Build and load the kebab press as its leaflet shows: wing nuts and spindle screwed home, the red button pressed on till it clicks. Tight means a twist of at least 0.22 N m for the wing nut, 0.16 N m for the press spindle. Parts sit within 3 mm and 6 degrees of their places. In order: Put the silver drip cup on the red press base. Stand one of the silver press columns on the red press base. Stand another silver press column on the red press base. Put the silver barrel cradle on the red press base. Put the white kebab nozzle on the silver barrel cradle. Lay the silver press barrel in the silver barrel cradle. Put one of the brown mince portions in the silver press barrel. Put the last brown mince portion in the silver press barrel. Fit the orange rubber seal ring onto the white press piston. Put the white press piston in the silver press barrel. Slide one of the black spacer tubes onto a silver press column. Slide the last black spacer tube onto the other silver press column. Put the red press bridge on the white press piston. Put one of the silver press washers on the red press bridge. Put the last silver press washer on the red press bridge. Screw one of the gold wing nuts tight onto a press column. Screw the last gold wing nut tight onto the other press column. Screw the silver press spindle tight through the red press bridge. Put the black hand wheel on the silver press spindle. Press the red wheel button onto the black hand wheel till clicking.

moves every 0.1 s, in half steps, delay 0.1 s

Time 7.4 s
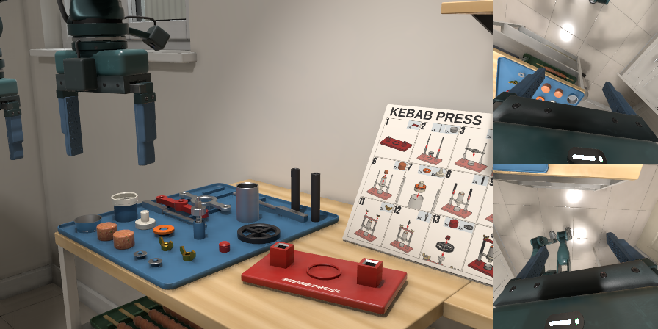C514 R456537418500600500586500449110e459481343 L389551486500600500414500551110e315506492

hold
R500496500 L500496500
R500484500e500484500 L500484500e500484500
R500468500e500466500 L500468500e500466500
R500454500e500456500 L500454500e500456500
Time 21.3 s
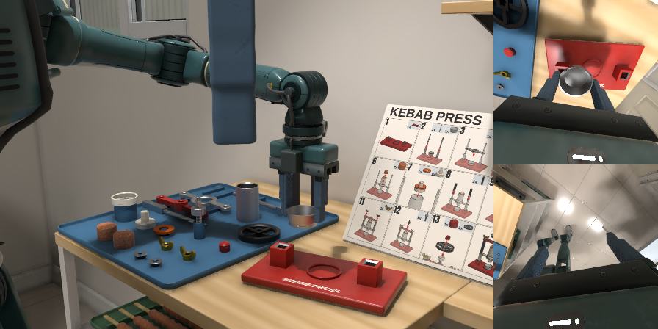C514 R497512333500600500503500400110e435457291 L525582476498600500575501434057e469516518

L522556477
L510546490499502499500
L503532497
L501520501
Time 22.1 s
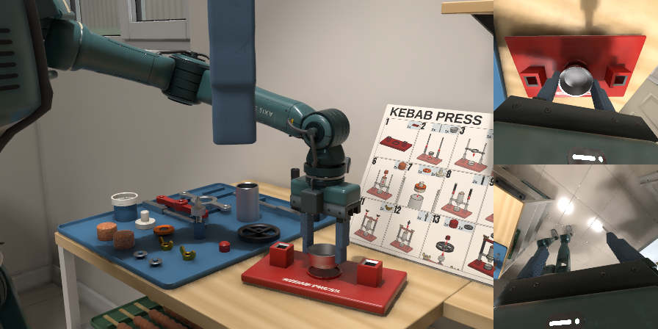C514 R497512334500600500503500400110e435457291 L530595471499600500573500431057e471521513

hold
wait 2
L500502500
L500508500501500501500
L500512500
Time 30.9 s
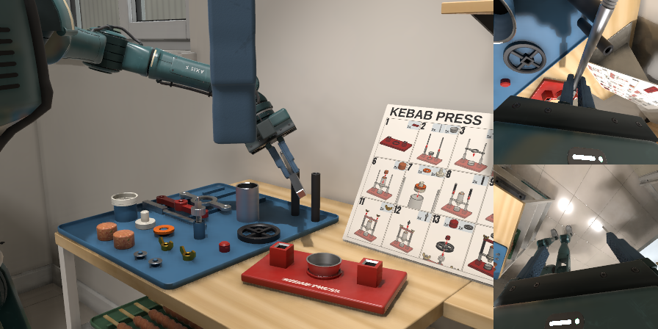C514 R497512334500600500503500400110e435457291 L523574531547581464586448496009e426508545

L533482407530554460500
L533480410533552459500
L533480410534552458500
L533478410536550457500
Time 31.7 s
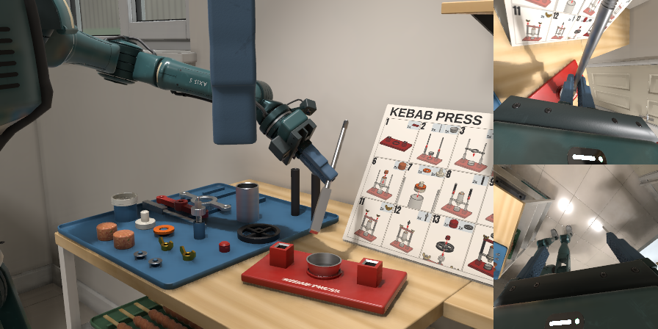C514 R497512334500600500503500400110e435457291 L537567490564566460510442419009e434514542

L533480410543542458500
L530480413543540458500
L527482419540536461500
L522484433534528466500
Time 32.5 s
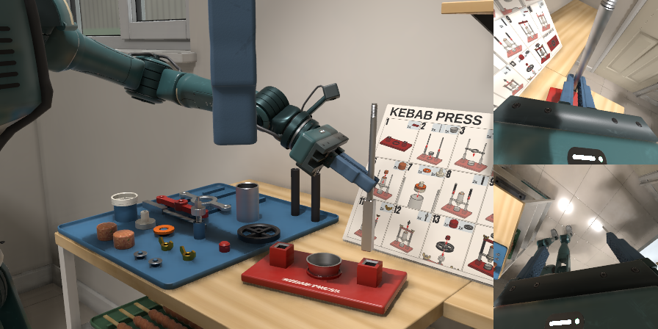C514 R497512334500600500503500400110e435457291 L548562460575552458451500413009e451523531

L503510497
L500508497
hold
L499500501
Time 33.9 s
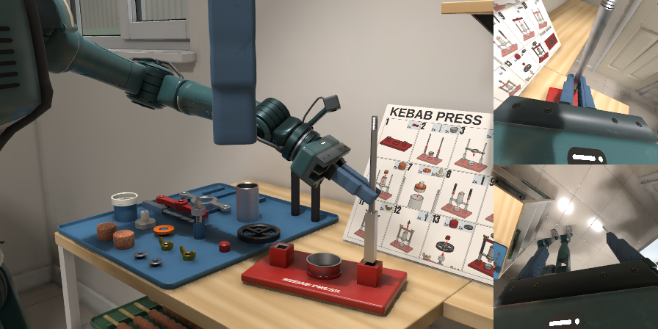C514 R497512334500600500503500400110e435457291 L548566459574551457450501414009e451525530

L500510500
L500508500
L500506500
hold
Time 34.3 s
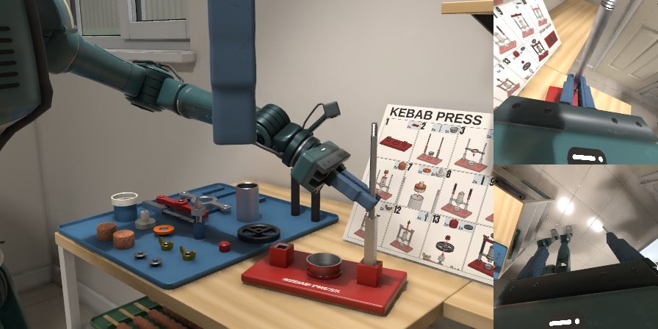C514 R497512334500600500503500400110e435457291 L548568460574551457449501414009e451526529

hold
hold
L500506500
L500514500e501502499
L500522500e500506497
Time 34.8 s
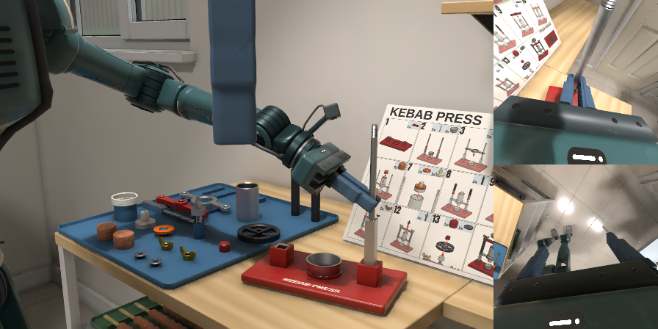C514 R497512334500600500503500400110e435457291 L549570460574551457450501414009e451527529

L500524500e498510496
L499520501e498510496
L499510501
L500504500
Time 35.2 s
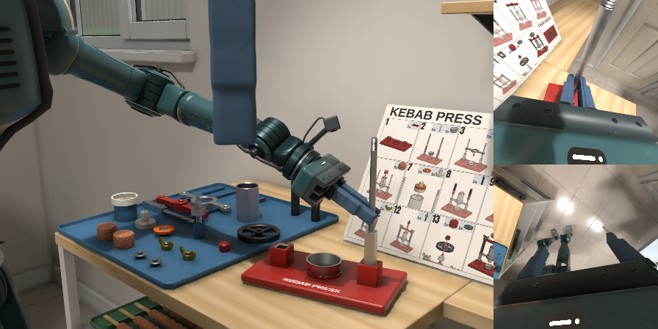C514 R497512334500600500503500400110e435457291 L549574460574551457449501414009e451528528

hold
hold
hold
L500500500500500500515
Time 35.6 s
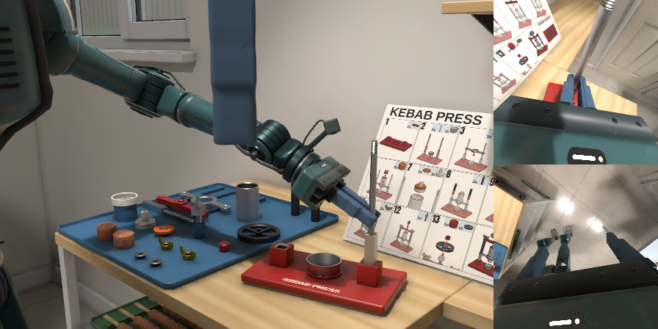C514 R497512334500600500503500400110e435457291 L549575460574551457449501414009e451529528

L500500500500500500511
hold
hold
hold
hold
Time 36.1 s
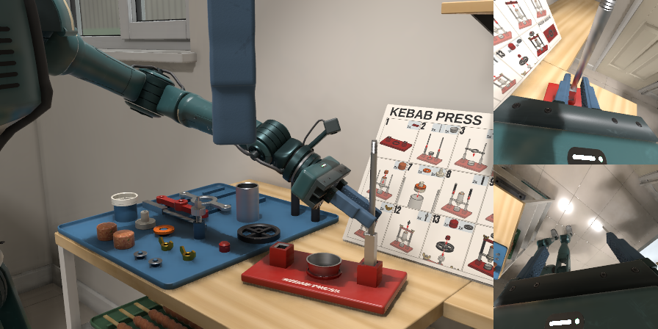C514 R497512334500600500503500400110e435457291 L549575460574551457449501414020e451529528

L487492507
L475484515
L468474519
L467466518
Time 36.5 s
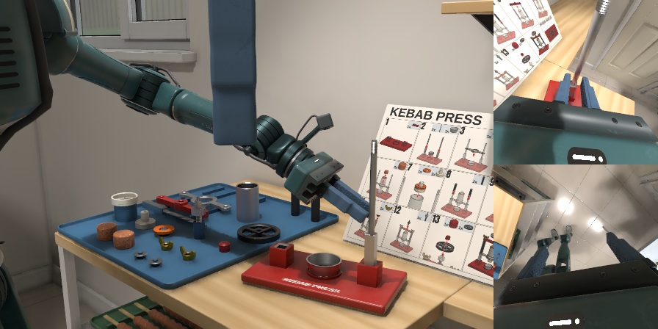C514 R497512334500600500503500400110e435457291 L544572462574551457450501414020e447527532

L472468518496498504500
L475476523492492512504
L462492541482482525500
L444508560474472536500
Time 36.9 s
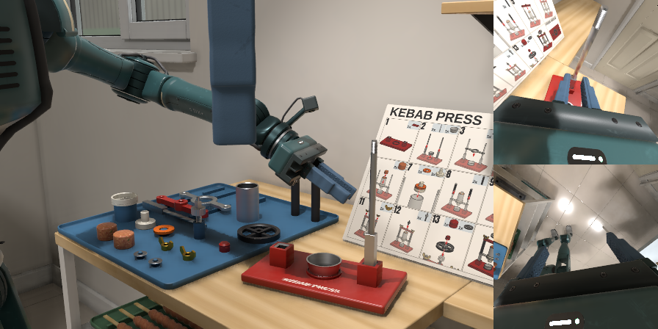C514 R497512333500600500503500400110e435457291 L538566467573554458454493412024e443523536

L429520576470464543500e442452536
L419524586469458550500
L416522589468452552500
L416522589469448550500
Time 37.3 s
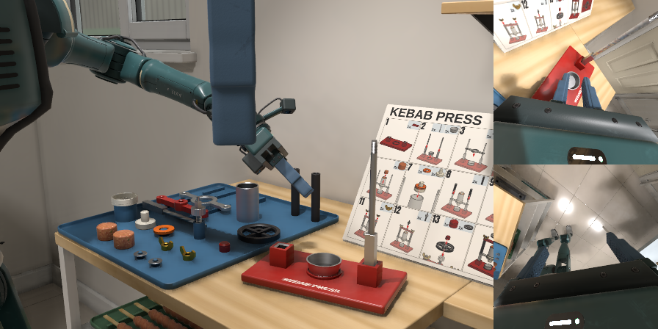C514 R497512334500600500503500400110e435457291 L520571486562571465496459409024e426510544

L416524589473446549500
L416524589476444546500
L415524590479442546500
L415522590481440543500
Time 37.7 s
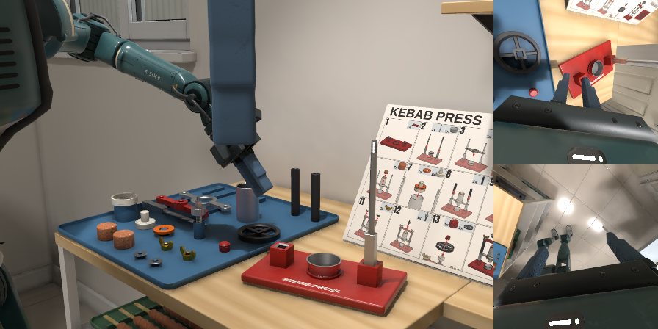C514 R497512334500600500503500400110e435457291 L504575504549583473542450424024e416501547

L414522592484436543500
L415520590487436540500
L415520590491434538500
L415520590494432536500
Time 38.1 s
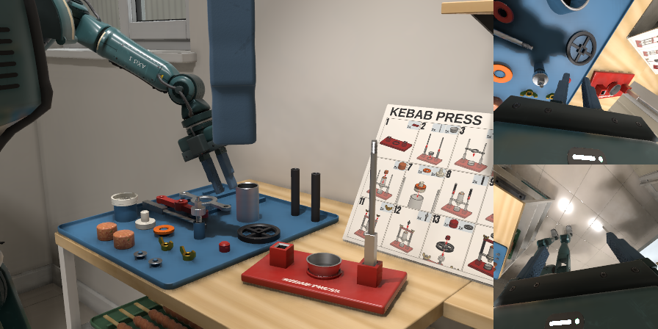C514 R497512334500600500503500400110e435457291 L482580526530594485588466468024e404489546

L415520590497430533500e471472492
L415520590501430531500e476480494
L415518590504430531500
L415518590506428528500
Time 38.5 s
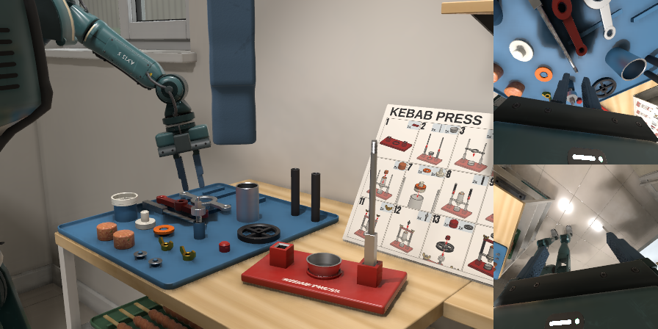C514 R497512334500600500503500400110e435457291 L466583543514599495598486513024e399484545

L419518586511432524500
L426518579511438521500
L441526563510450515500
L459534544509466511500
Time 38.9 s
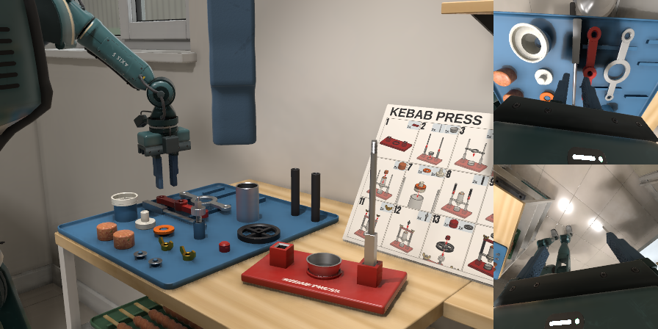C514 R497512334500600500503500400110e435457291 L448588563496600505579500561024e398481544

L477536525506480505500
L490530510503492503500
L497522503501498501500
L499514501
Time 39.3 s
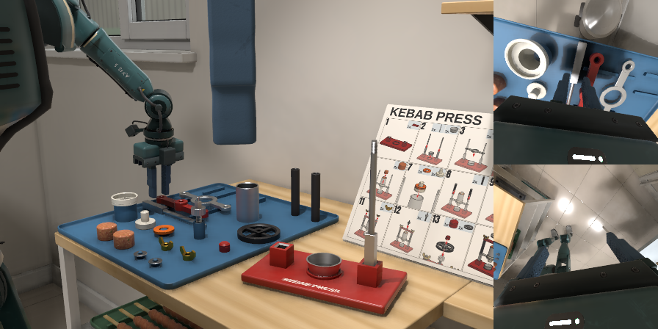C514 R497512334500600500503500400110e435457291 L444594566493599507573500569024e401484545

L500508500
L501506499
hold
hold
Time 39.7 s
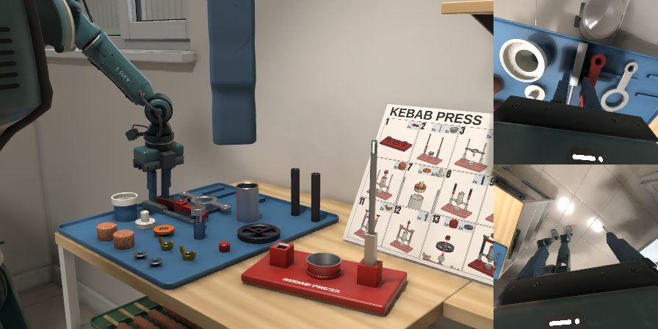C514 R497512334500600500503500400110e435457291 L444596566493599508573500569024e402485546

L500500500
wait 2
L499508501
L499516501
L499524501500500503500
L499528501
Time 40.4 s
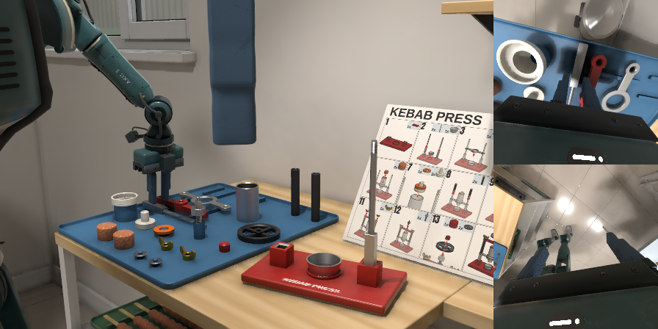C514 R497512334500600500503500400110e435457291 L444598566493599508573500569024e403486546

L499522501
L499514499
hold
L500506500
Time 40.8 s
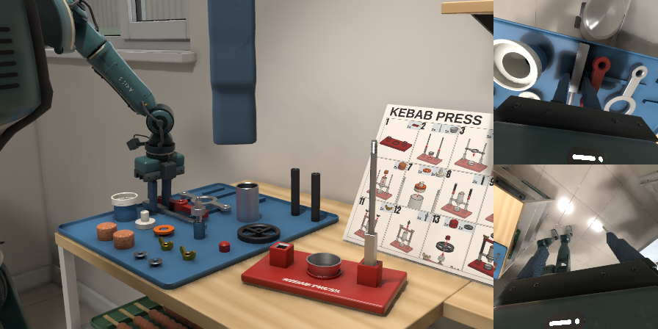C514 R497512333500600500503500400110e435457291 L444602567491599508573501569024e405489546

hold
L499506499499500499483
hold
hold
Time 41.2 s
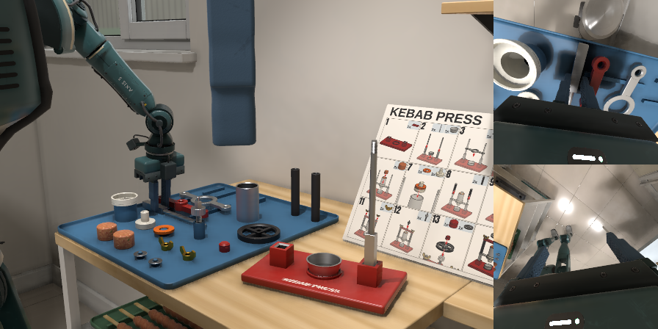C514 R497512333500600500503500400110e435457291 L444602567493599508573500569016e405489546

hold
hold
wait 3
Le516496501
L496506496499498501500
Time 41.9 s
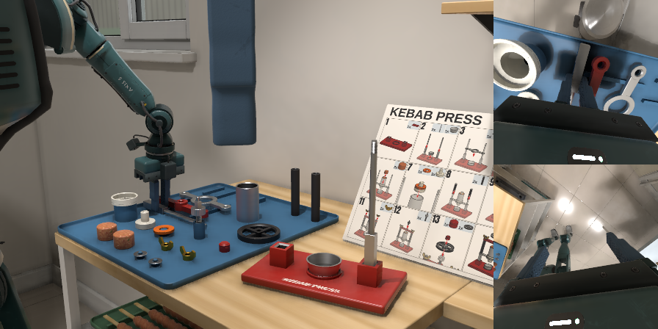C514 R497512333500600500503500400110e435457291 L444602567493599508573500569016e405489546

Le516496501
L497506497499500501500e518496501
Le517492500
L496508499e517494500
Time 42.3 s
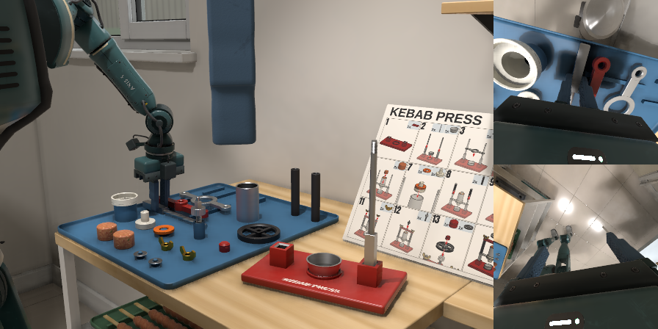C514 R497512333500600500503500400110e435457291 L444602567492599508572500569016e409486546

Le517494500
Le517494500
Le520496499
L494508497e521492498
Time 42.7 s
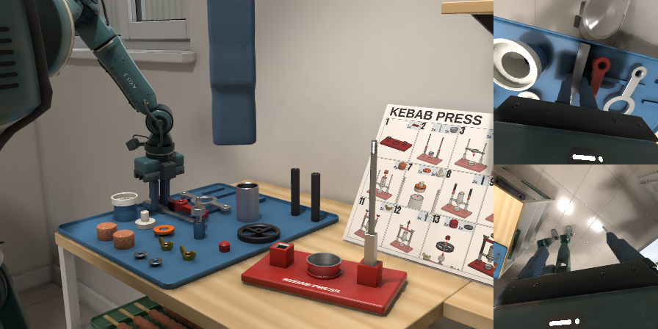C514 R497512333500600500503500400110e435457291 L444602567492599508572500569016e412484546

Le521494498
Le521494498
Le524494498
L494496497
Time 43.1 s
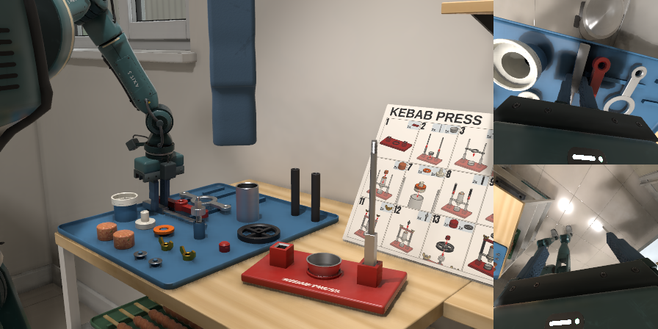C514 R497512333500600500503500400110e435457291 L444602567492599508573500569016e416482545

L494480497
L504446496499500499500
L512416487497498494500
L525406471491496486500
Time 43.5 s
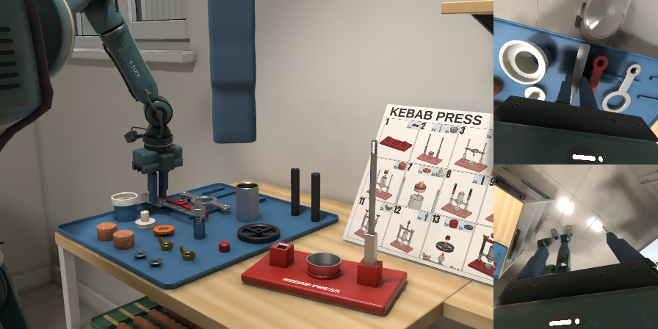C514 R497512334500600500503500400110e435457291 L444594566493599507572500569016e418476544

L537412449485496475500
L554428425478494462500
L567446406470490456500
L576456396466490451500
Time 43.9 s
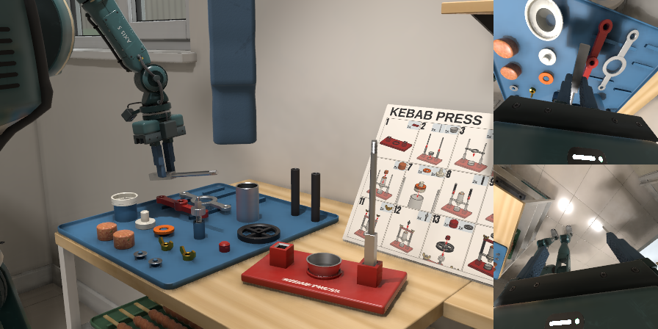C514 R497512334500600500503500400110e435457291 L454577553515599495568494573016e410461538

L579458393465490447500
L577460392465490447500
L576458390463492449500
L573458396465494453500
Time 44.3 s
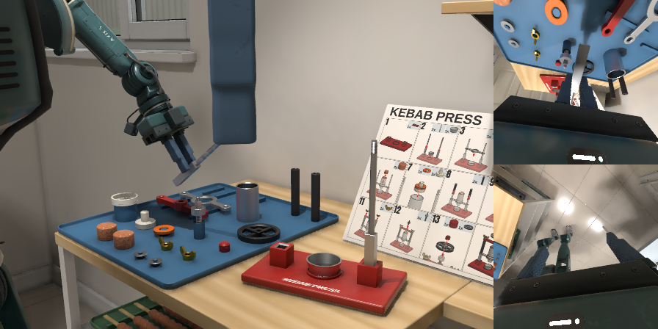C514 R497512334500600500503500400110e435457291 L470569530552582474558489581016e393468539

L567460406465494456500e465582511
L557464416469496460500e478580509
L549472431474496467500e485578508
L544476439477498472500e492578506
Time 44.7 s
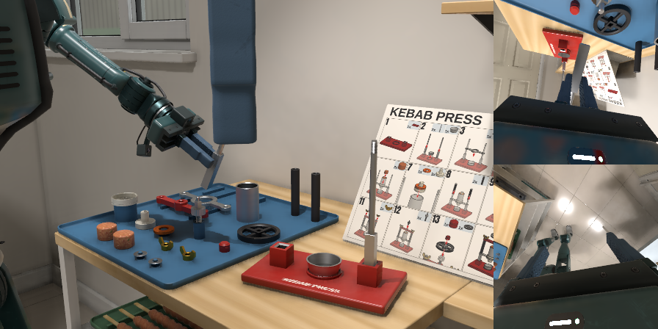C514 R497512334500600500503500400110e435457291 L484561510574553460552493585016e384485541

Re501500501 L539478447479498475500e497576503
L531484458484498479500e501558501
L519492474491500486500e506540500
L514498483494500492500
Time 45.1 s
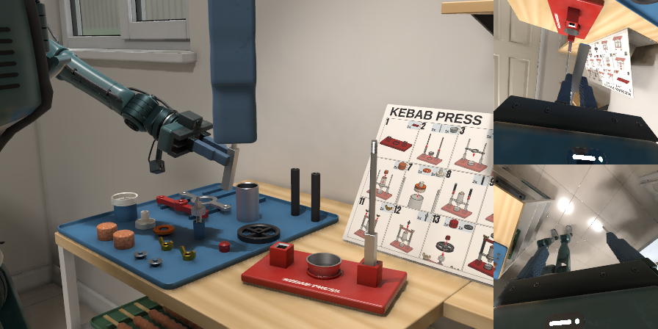C514 R497512334500600500503500400110e435457291 L492558499583534455549496587016e384502542

L514500485496500493500
L514500485496500493500
L512500484494500495500e514516502
L512500484494500495500e520508505
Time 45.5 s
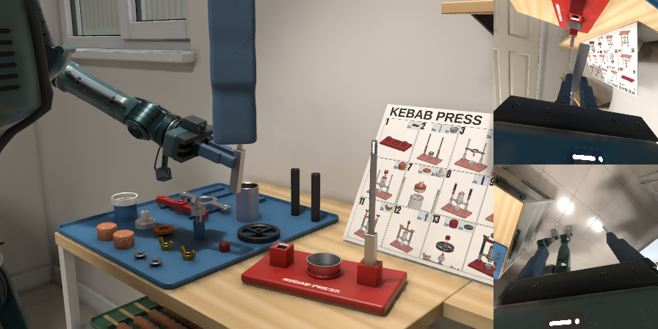C514 R497512334500600500503500400110e435457291 L494559496584529454549497587016e385507542

L511500480496502493500e536490512
L512500481494502492500e557472518
L517502485494498495500e560470518
L518502487494496495500e550486511
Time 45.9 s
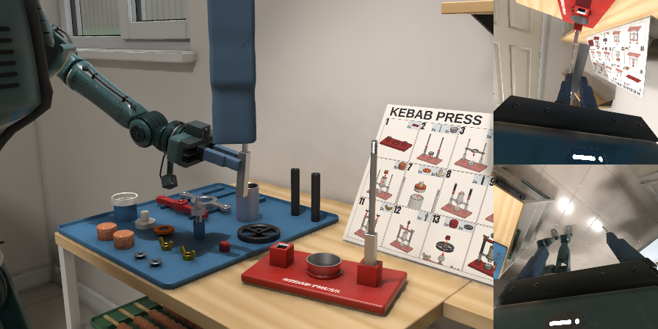C514 R497512334500600500503500400110e435457291 L498559492585522452549499587016e396503545

L521508481494498492500e568486512
L536526468493500490500e628482510
L548546458493500490500e661494495
L550552462494498492500e640516483
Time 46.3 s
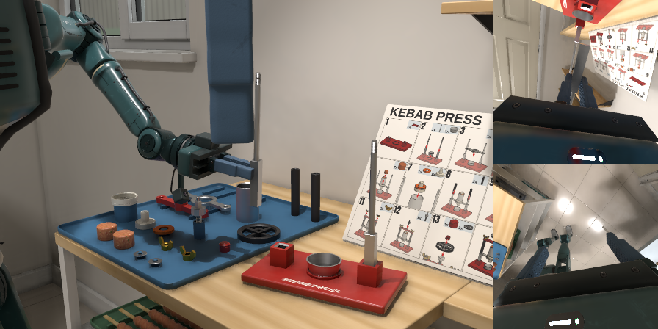C514 R497512334500600500503500400110e435457291 L505565486587514452549500587016e421501546

L539550471e593536477
L525536482499500499500e548530484
L517526488e527522489
L511516494e514514494
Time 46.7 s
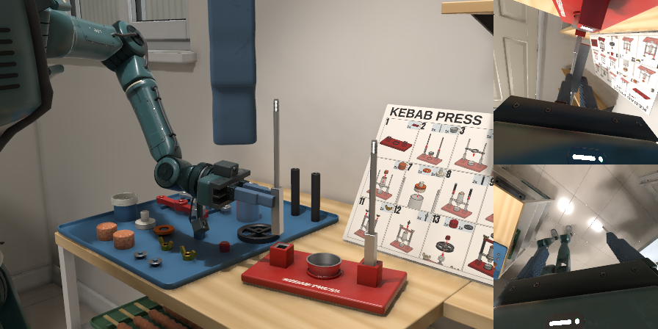C514 R497512334500600500503500400110e435457291 L511573482587512452548500588016e434506543

L507510496e506510497
L504504498e499510499
L501502499e499508499
Le497504500
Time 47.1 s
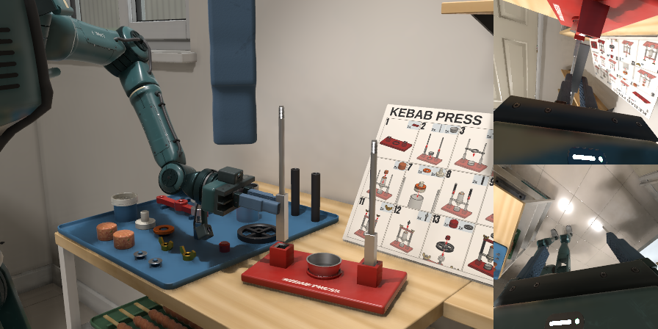C514 R497512334500600500503500400110e435457291 L513576481587512452548500588016e436509542

L501500499
hold
hold
hold
L499502499e494508500
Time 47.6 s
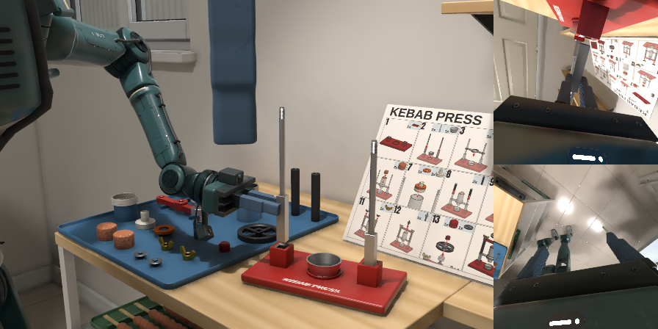C514 R497512334500600500503500400110e435457291 L513576481587512452548500588016e436510542

L497506500
L496510502499500499500
L497510500
L500510500
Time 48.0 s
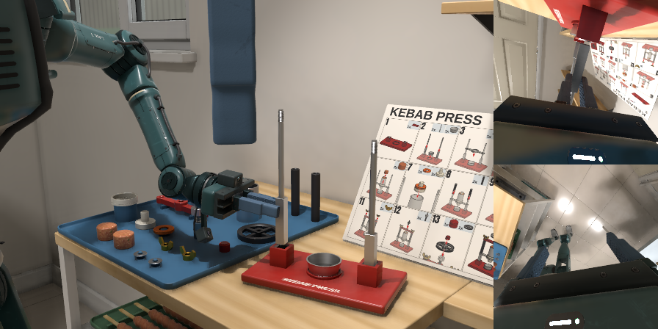C514 R497512334500600500503500400110e435457291 L512578481587512452548501588016e436511542

L500510500e499510499
L500508500
hold
hold
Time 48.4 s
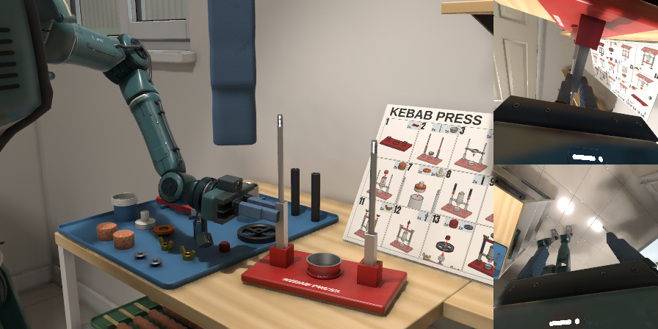C514 R497512334500600500503500400110e435457291 L512579481587511452548500588016e436513541

hold
hold
hold
L499506499
L499516499
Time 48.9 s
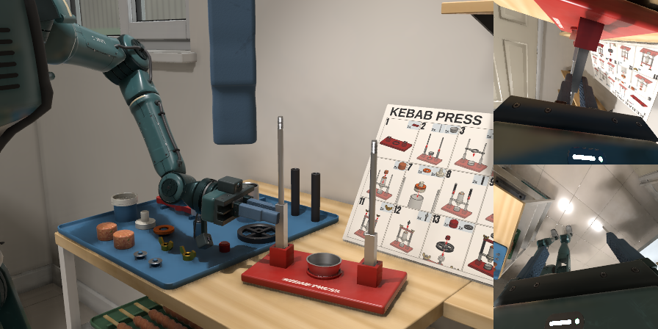C514 R497512334500600500503500400110e435457291 L512580481587512452548500588016e436513541

L499524499
L501526499
L501520499
L499512499
